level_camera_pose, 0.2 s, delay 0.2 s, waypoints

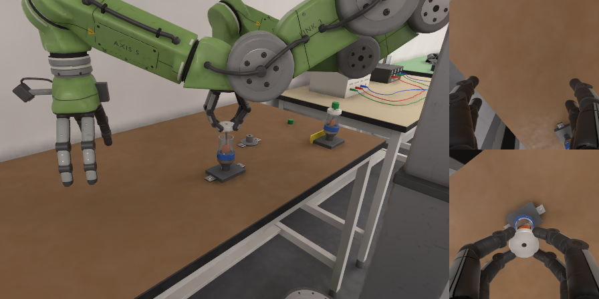R 8 266 716, 0 100 0, -97 0 -22, 22, tips 19 -19 145, 18 20 145, -18 20 146, -18 -19 145. L -243 244 478, 0 100 0, -18 0 98, 126, tips 18 74 147, 18 -74 147, -18 -74 147, -18 74 147. Base. Camera 412, 1 43 90, 100 -1 0
R502567429500600500403500478022t500500500i500500500m500500500r500500500 L439561370500600500482500598126t500500500i500500500m500500500r500500500 B500500500

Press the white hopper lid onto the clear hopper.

R502571429500600500403500477007t498513495i502481493m502482494r502519493
